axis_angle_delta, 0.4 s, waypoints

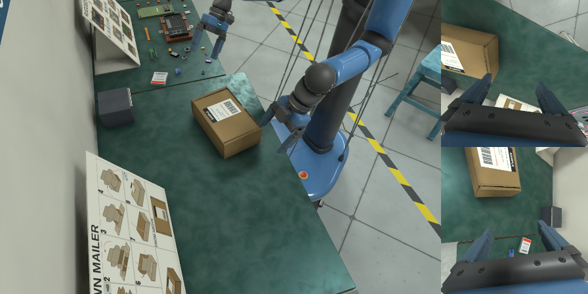R 459 -166 165, 58 29 -76, 79 3 62, 94. L 450 272 145, 42 -13 -90, 1 99 -14, 94. Base. Camera 855 728 870, -27 -54 -80, -88 47 -2

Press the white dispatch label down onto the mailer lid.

done
